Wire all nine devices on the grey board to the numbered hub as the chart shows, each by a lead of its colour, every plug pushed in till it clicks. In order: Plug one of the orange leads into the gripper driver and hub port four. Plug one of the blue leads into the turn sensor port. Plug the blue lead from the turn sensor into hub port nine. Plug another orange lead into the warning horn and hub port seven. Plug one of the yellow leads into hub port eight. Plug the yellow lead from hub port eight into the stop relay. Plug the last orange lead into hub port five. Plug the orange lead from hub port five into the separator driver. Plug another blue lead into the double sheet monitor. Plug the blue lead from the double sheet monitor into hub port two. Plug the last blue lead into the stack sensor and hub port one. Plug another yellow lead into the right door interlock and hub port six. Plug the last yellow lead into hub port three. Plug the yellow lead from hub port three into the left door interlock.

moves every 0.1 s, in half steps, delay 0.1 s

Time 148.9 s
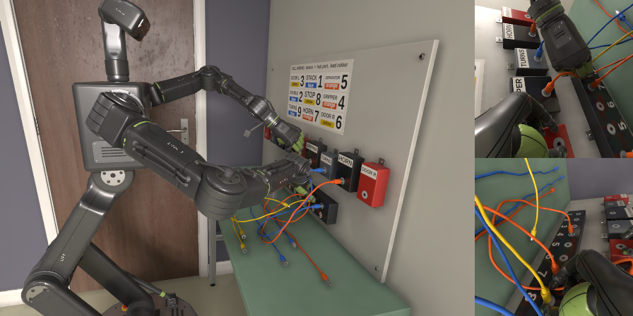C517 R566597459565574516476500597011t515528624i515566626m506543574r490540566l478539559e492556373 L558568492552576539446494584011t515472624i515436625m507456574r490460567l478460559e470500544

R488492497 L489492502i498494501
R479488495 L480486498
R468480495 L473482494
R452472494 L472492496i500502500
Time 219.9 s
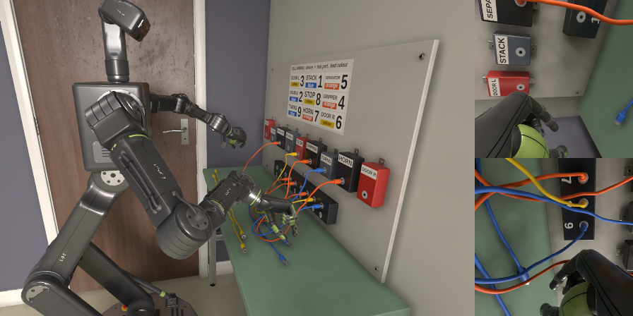C517 R543611423539571441588490547011t515528625i515565625m507543574r490540566l478539560e475575367 L503586575493571570402509482011t515472624i515435626m506456574r490460566l479461560e426532588

R496506528 L522596513
R495504523 L520594513
R496504518 L518586512
R497502514 L514566509
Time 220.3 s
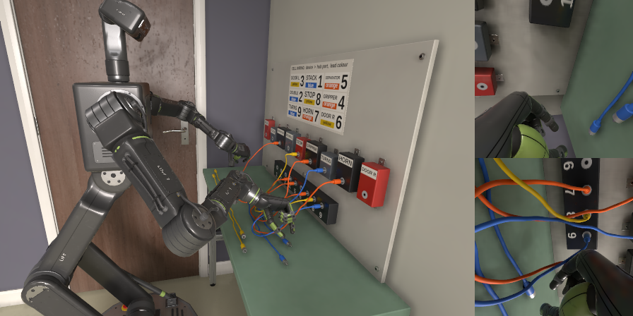C517 R542613429539571441588490547011t515528625i515565625m507543574r490540566l478539560e476577372 L508607578490570570403509477011t515472624i515435626m506456574r490460566l479461560e434540583

R498502510 L509544506
L504520501
hold
L498498498
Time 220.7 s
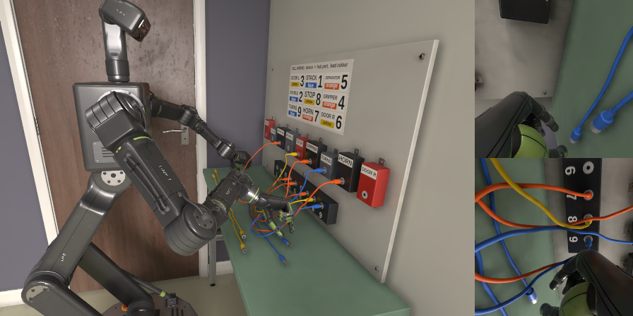C517 R542614431539571441588490547011t515528625i515565625m507543574r490540566l478539560e476578375 L510615579490570570403509477011t515472624i515435626m506456574r490460566l479461560e436545581

hold
R498498500
hold
R498502500500498500500
R498510500
R496518499500498500500 L500502498
